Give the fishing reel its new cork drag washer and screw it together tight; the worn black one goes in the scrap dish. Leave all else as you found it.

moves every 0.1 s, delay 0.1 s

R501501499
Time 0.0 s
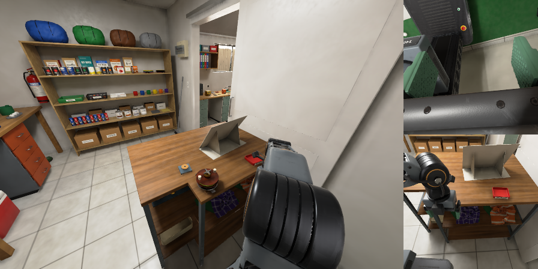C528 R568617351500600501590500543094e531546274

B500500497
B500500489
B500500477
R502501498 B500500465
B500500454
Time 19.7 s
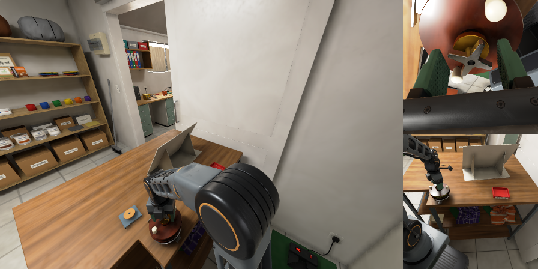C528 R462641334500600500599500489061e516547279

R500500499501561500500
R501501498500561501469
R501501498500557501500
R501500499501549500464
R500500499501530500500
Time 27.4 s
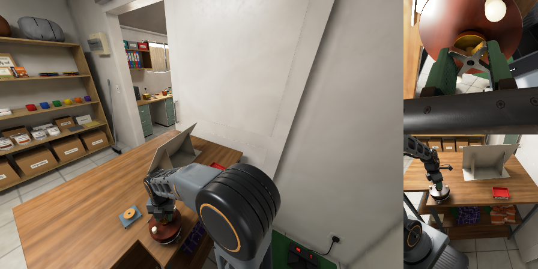C528 R462641334499600501599501512040e516547279

R500500499500438499500
R500500499500438499500
R500500499500439499500
R500500499500439499500
R500500498500438499500
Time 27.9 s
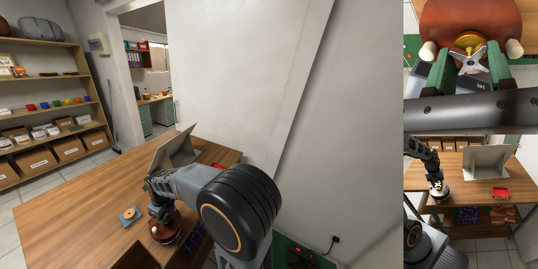C528 R462641334498600500533500594040e516547278

R500500498500438499500
R500500498500439499500
R500500498500439499500
R500500498500438499500
R500500498501438499500
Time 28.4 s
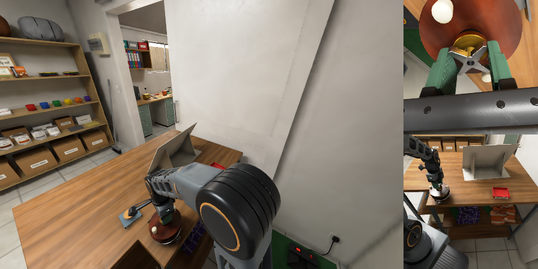C528 R462641334499600499430500572040e516547279

R500500498501439499500
R500500498500443499500
R500500498500451499521
R500500498500470500500
hold
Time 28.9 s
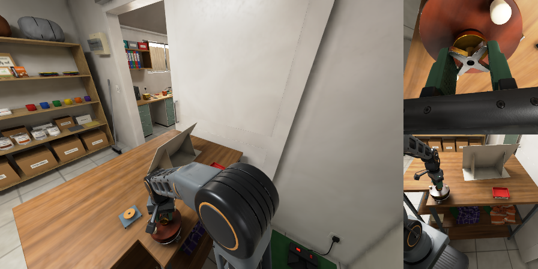C528 R462641334500600499402499482040e516547279

R500500498501498499500
hold
hold
hold
hold
R501501498500520500500
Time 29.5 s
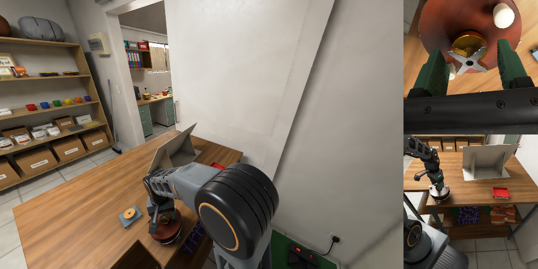C528 R462641334500600500403500478061e516547279

R501501498500540500500
R501501499500553501500
R501500499501558501500
R501500499501561500500
R500500498500562500500
